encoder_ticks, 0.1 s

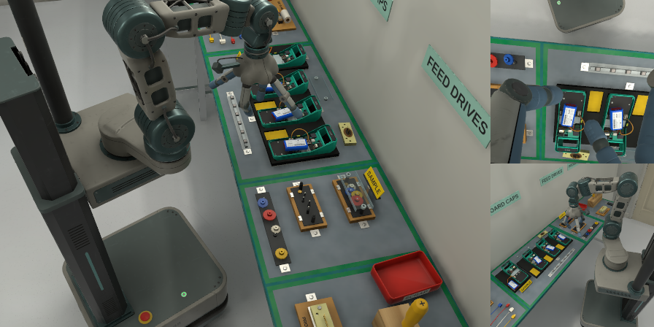R joints 74 -70 -15 123 -1 72 -30, 358 -171 217, 0 1 -100, 88 47 0, 44, tips 0 -29 158, 124 0 138, 0 34 158, -124 0 138. Torso joints 563. Base. Camera -207 -929 1021, 39 55 -74, 82 -57 1
2887,1246,1882,3446,2035,2864,1704,44,0,-29,158,124,0,138,0,34,158,-124,0,138,563,0,0,2048

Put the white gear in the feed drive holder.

2931,1291,1892,3470,2049,2833,1713,30,0,-24,158,123,0,139,0,26,157,-123,0,139,563,0,0,2048
